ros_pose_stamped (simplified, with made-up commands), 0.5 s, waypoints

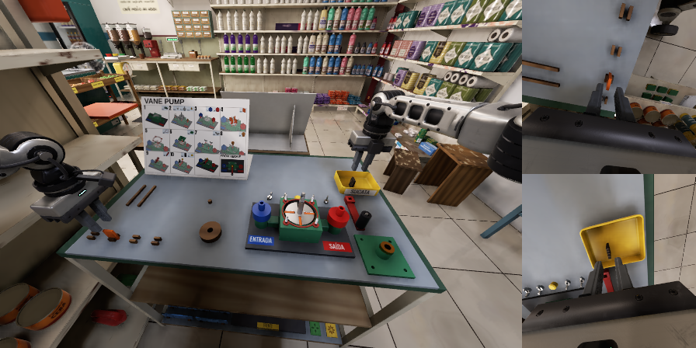R 588 -363 107, 0 0 -100, -14 -99 0, 22. L 418 389 84, 1 0 -100, -99 14 0, 22. Base. Head -3 38. Camera 126 -4 452, 79 -4 -62, -5 -100 0
right_pose: {position: {x: 0.5875, y: -0.3626, z: 0.1070}, orientation: {x: -0.997, y: 0.072, z: 0.001, w: 0.001}}
right_gripper: {position: 0.0219}
left_pose: {position: {x: 0.4184, y: 0.3886, z: 0.0839}, orientation: {x: -0.657, y: 0.754, z: -0.001, w: 0.003}}
left_gripper: {position: 0.0215}
base: {forward: 0.0000, left: 0.0000, turn_left: 0.000}
head: {pan: -0.051, tilt: 0.664}

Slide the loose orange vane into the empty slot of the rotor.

right_pose: {position: {x: 0.5875, y: -0.3626, z: 0.1070}, orientation: {x: -0.997, y: 0.072, z: 0.000, w: 0.001}}
left_pose: {position: {x: 0.4183, y: 0.3897, z: 0.0533}, orientation: {x: -0.658, y: 0.753, z: 0.000, w: 0.003}}
base: {forward: -0.0002, left: 0.0000, turn_left: 0.000}
head: {pan: -0.053, tilt: 0.662}
